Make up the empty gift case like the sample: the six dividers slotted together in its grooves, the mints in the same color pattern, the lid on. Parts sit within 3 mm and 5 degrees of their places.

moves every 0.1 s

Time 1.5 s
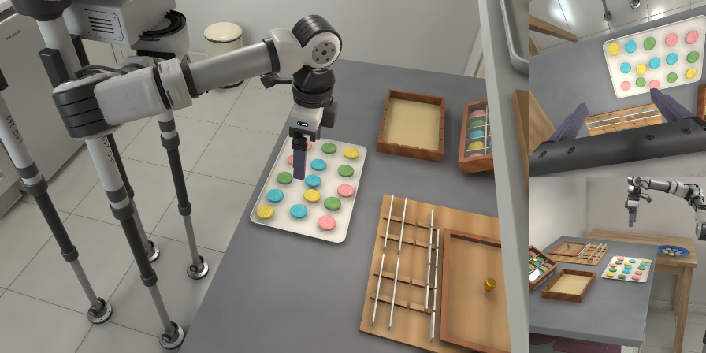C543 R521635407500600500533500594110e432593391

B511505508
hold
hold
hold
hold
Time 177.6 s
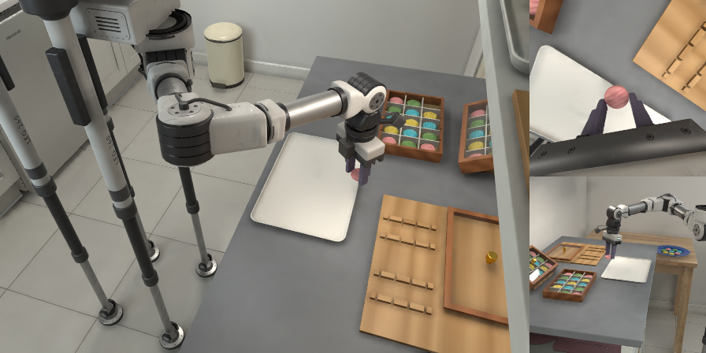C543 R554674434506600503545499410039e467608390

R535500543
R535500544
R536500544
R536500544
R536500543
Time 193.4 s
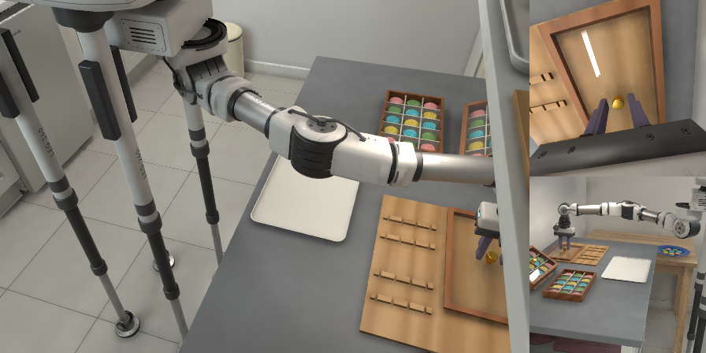C543 R612680377501600500594499467033e522619394

hold
hold
hold
R500498500
R500492500
R500484500
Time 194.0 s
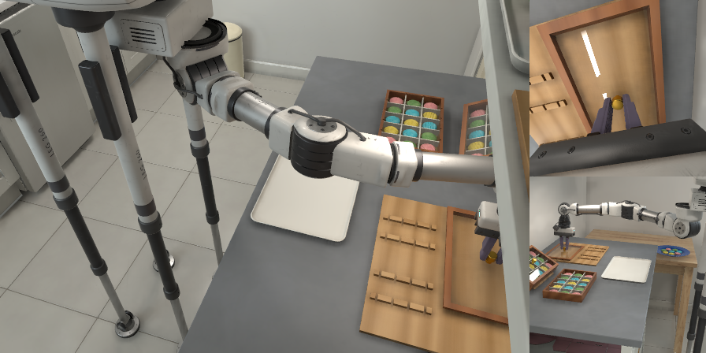C543 R612679377501600500594499467019e522619394

R500474503
R499467508
R498464520
R497464531
R497470543
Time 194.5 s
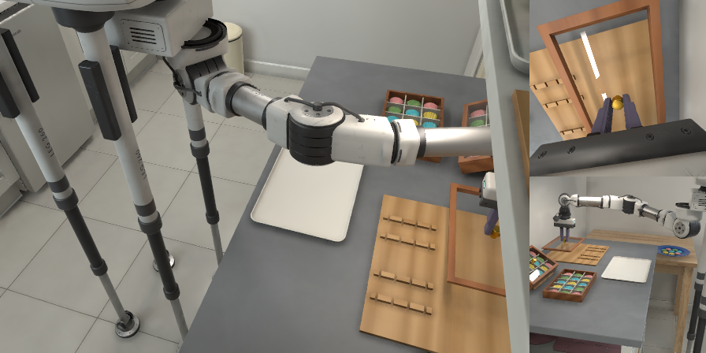C543 R611664384501600500594499467019e521611394

R496477550
R495485555
R495490556501499500500
R495494556
R496497556
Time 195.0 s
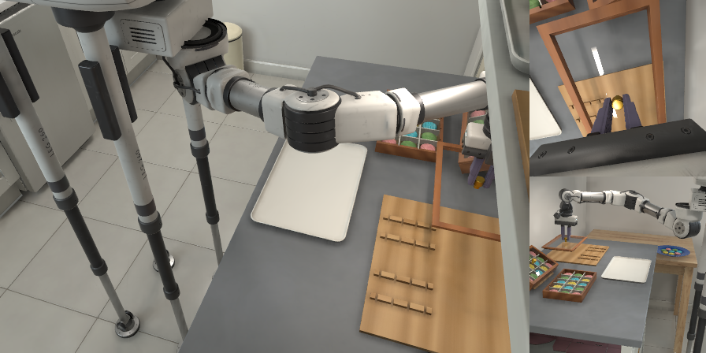C543 R609657411501600500594499467019e519605394

R496499556
R496499556
R495499556
R495499557
R495499556
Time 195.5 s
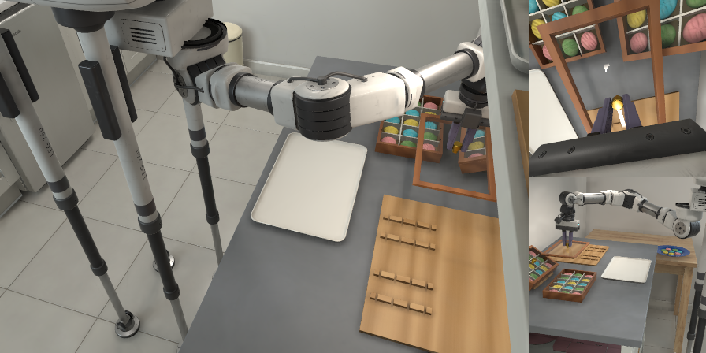C543 R607657439501600500595499467019e525603400

R495499556500499500500
R495500556
R495501556
R496502556
R495504556
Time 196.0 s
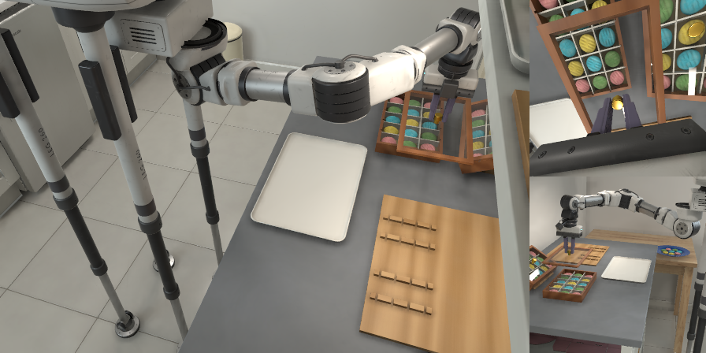C543 R605657467501600500595499468019e534601410

R495508555
R495512553
R496517546
R497522538
R498524524
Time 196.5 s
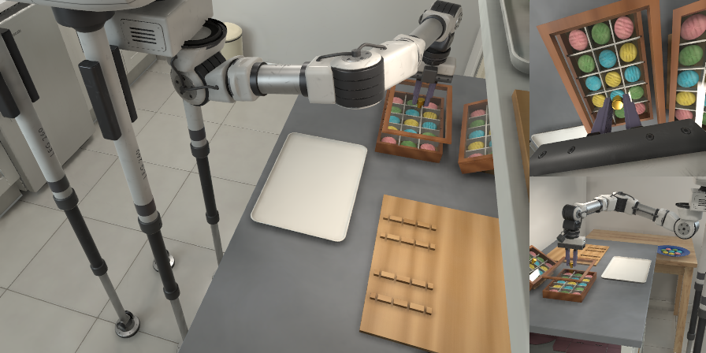C543 R603665491501600500595499468019e543604423

R499523514
R499517505
R500510502
R500504500
R500502499
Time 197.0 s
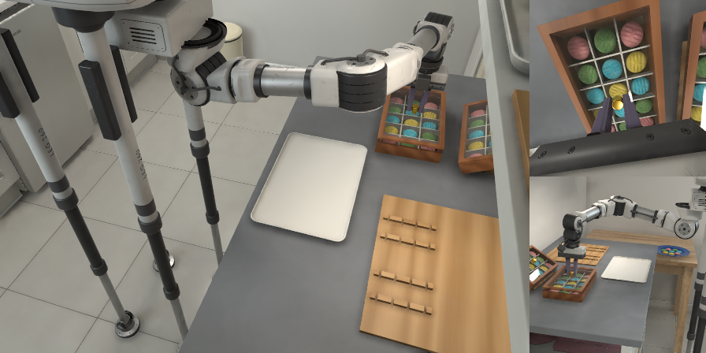C543 R603672495501600500595499468019e545608425

hold
R500500499
hold
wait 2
R499499499
R499500498
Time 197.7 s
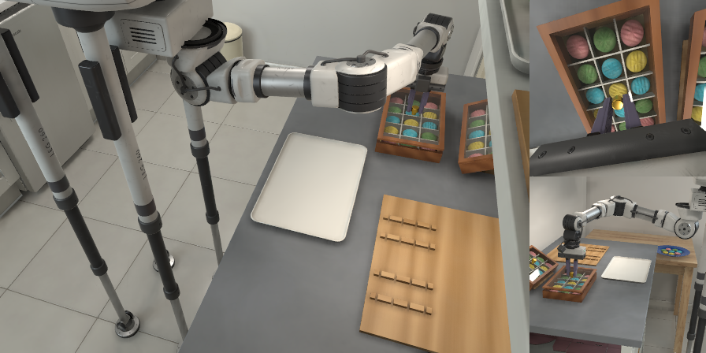C543 R602673495501600500595499468019e544608425

R499502499
R499504500
R499505500
R500504500
R500504500
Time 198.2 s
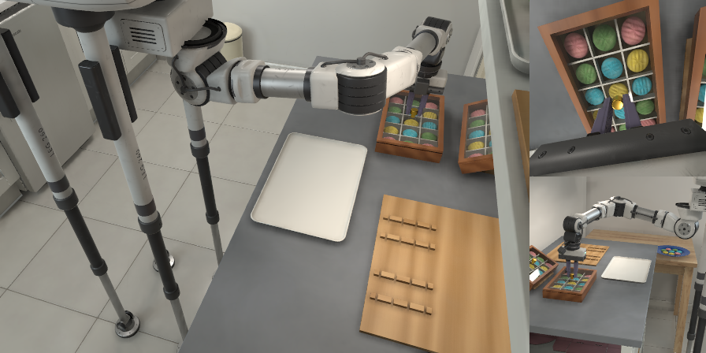C543 R602675495501600500595499468019e544609424

R500503500
hold
hold
R500500500
hold
hold
hold
R500499500
hold
hold
hold
R500500500500500500517
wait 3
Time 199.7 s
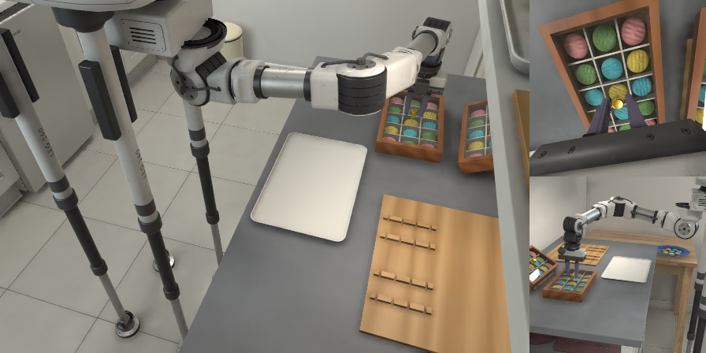C543 R602675495501600501595499468034e545609425

hold
hold
R500499500
R500493500
R499486499500500500540
R496475498500500500540
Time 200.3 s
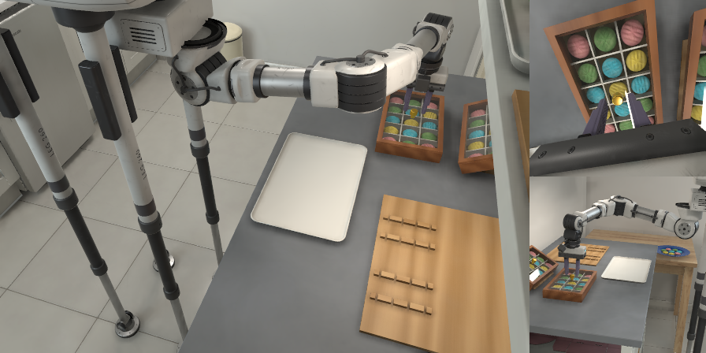C543 R602671494501600501595499468037e544608425

R491468497500500500540
R484462496500500500540
R477463495500500501540
R474469494500500500537
R477479494
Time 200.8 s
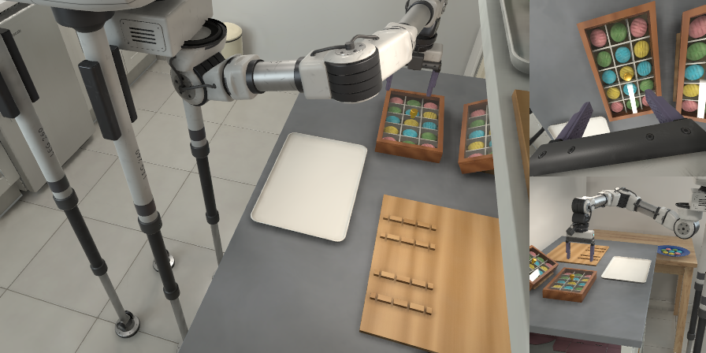C543 R592655492501600501595499468100e539598420

R486491496
R495497499
hold
hold
hold
